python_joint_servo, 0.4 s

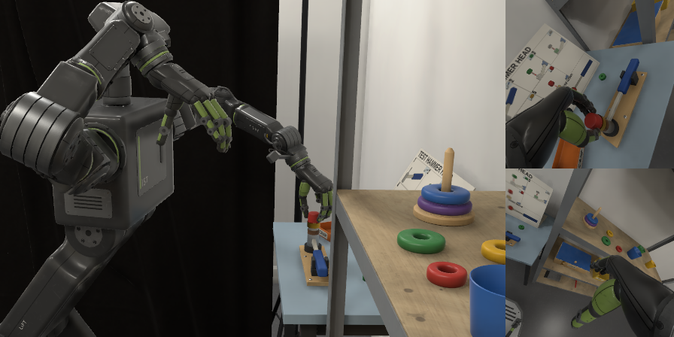R joints 133 63 -66 133 -68 109 -105, 270 -220 424, 0 0 -100, 100 -1 0, 96, tips 15 -12 123, 21 106 124, 4 106 125, -13 107 122, -28 104 102. L joints 111 84 -125 119 -108 41 -158, 430 333 115, 1 0 -100, -93 36 0, 27, tips 15 -22 125, 24 -64 125, 7 -64 125, -10 -40 66, -21 -39 59. Torso joints 412. Base. Camera 591 -1173 636, -21 94 -25, 97 22 1
right.servo_j([2.315, 1.107, -1.156, 2.329, -1.179, 1.901, -1.835])
right.gripper.move(0.096)
right.move_thumb(0.015, -0.012, 0.123)
right.move_index(0.021, 0.106, 0.124)
right.move_middle(0.004, 0.106, 0.125)
right.move_ring(-0.013, 0.107, 0.122)
right.move_little(-0.028, 0.104, 0.102)
left.servo_j([1.940, 1.462, -2.179, 2.081, -1.890, 0.720, -2.766])
left.gripper.move(0.027)
left.move_thumb(0.015, -0.022, 0.125)
left.move_index(0.024, -0.064, 0.125)
left.move_middle(0.007, -0.064, 0.125)
left.move_ring(-0.010, -0.040, 0.066)
left.move_little(-0.021, -0.039, 0.059)
torso.move(0.412)
base.move(0.000, 0.000, 0.000)

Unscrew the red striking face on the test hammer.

right.servo_j([2.318, 1.104, -1.155, 2.322, -1.177, 1.904, -1.837])
left.servo_j([1.903, 1.442, -2.141, 2.165, -2.161, 0.865, -2.282])
left.gripper.move(0.010)
left.move_thumb(0.016, -0.039, 0.121)
left.move_index(0.023, -0.056, 0.123)
left.move_middle(0.006, -0.056, 0.122)
left.move_ring(-0.010, -0.040, 0.060)
left.move_little(-0.020, -0.040, 0.056)
torso.move(0.410)
